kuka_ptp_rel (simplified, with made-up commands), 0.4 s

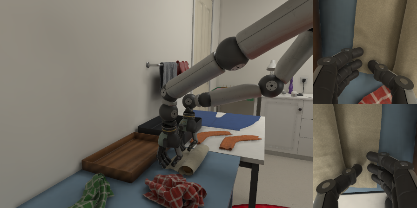R joints 26 -8 1 54 -3 -80 5, 604 -121 26, 1 14 -99, 100 0 1, 8, tips 0 -14 145, 23 12 146, 0 12 147, -23 18 149. L joints 62 -6 -106 16 -56 9 119, 616 60 23, 1 -13 -99, -100 -1 -1, 9, tips 0 14 145, 23 -12 147, 0 -12 147, -23 -17 148. Torso joints 901. Camera 283 869 448, 43 -88 -19, -90 -44 0

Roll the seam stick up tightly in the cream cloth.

R: PTP_REL {A1 -6.08, A2 -0.40, A3 -0.90, A4 13.79, A5 -0.27, A6 -5.18, A7 0.13}
R: GRIP(7.9)
R: SET_ring({ring_x 0.0, ring_y -7.1, ring_z -1.8})
L: PTP_REL {A1 -0.99, A2 14.46, A3 15.78, A4 28.42, A5 -4.65, A6 -20.81, A7 3.63}
L: GRIP(8.4)
L: SET_ring({ring_x 0.0, ring_y 5.6, ring_z -1.2})
SET_torso({t1 -1.5})
